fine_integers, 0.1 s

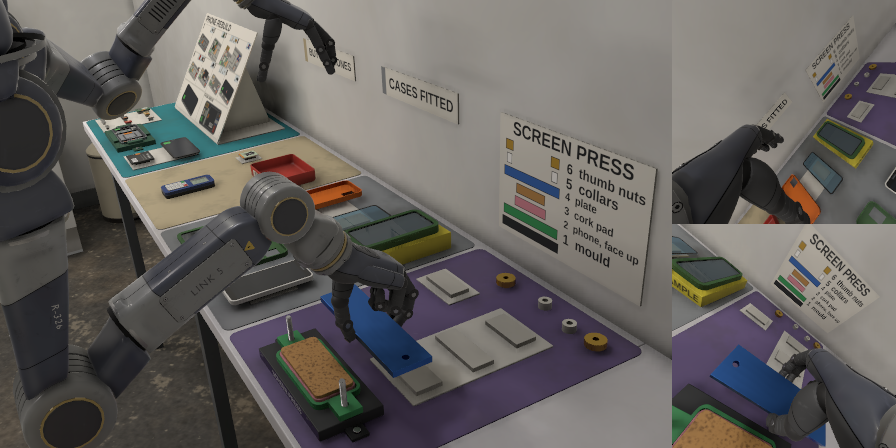R 453 -176 79, 0 0 -100, 100 1 0, 51, tips 15 13 124, 24 79 125, 6 79 125, -10 43 56, -22 42 51. L 555 252 312, 0 -1 -100, -95 31 0, 96, tips 15 12 123, 21 -106 124, 4 -106 125, -13 -107 122, -28 -104 102. Base. Camera 107 -877 610, 36 82 -44, 89 -44 -9
45278,-17597,7880,22046,22319,32,5060,1501,1339,12430,2367,7887,12527,644,7910,12519,-1007,4302,5575,-2174,4171,5119,55528,25161,31216,18399,-25414,101,9600,1502,1196,12310,2112,-10563,12425,397,-10616,12531,-1257,-10692,12153,-2815,-10436,10223,0,0,0

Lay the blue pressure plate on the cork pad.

40738,-16592,8144,22098,22347,-27,3561,1620,3454,12050,2262,6662,12349,613,6787,12276,-1021,4334,5550,-2132,4169,5120,55498,25158,31231,18409,-25429,103,9600,1502,1195,12310,2112,-10562,12425,397,-10616,12531,-1257,-10692,12153,-2815,-10435,10223,2,-1,0
